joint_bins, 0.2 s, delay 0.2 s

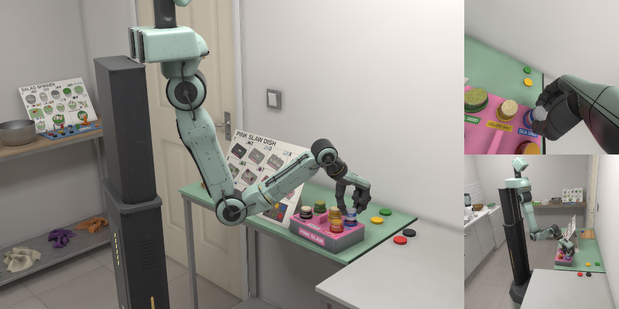R joints 23 11 115 13 -91 -17, 583 -149 116, 0 0 -100, 100 -4 0, 31, tips 20 30 148, 31 80 150, 8 80 150, -14 52 67. Torso joints 701. Base. Camera -447 -1449 891, 39 86 -33, 90 -43 -4

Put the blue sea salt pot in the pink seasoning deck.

128 126 125 128 133 127 35 128 128 128 128 128 128 128 128 128 128 128 128 128 128 128 128
